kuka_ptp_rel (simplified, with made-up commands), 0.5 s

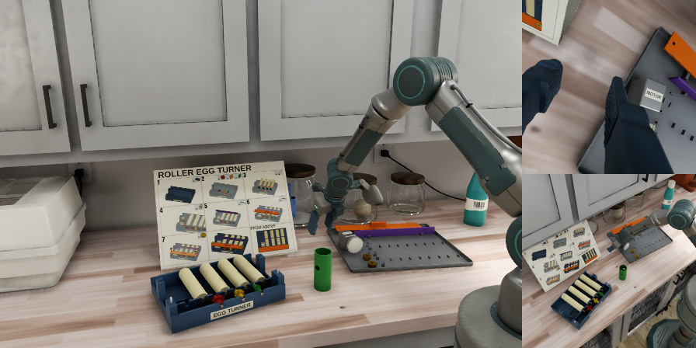R joints -2 42 100 -57 17 -119, 713 -37 116, 47 -22 -85, -16 -97 17, 50. Torso joints 416. Base. Camera -284 816 648, 83 -50 -26, -52 -85 -2

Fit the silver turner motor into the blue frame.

PTP_REL {A1 8.78, A2 1.10, A3 3.18, A4 -53.15, A5 -3.51, A6 46.16}
